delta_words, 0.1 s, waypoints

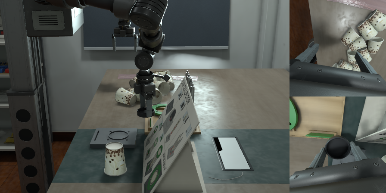R -1 522 1340, 1 100 0, 30 0 -95, 71. L -115 405 1973, 0 100 0, 98 0 -19, 110. Base. Camera 625, 0 33 94, 100 1 0

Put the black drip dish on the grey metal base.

R left 80 down 30 near 40 tipleft 1 close 3 L right 1 near 1 tipaway 0 B500500500
